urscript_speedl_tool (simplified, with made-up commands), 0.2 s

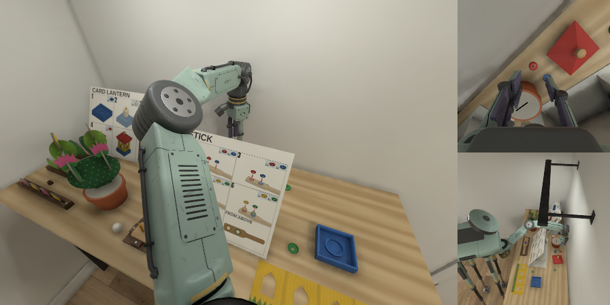R 30 408 618, 0 100 0, 44 0 -90, 45. Base. Camera 544, 0 62 78, 100 0 0

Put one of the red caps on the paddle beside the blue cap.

speedl(in_tool([-0.004, -0.002, 0.158, 0.00, 0.00, 0.00]), a=5)
rq_move(159)
set_base([0.000, 0.000, 0.00])
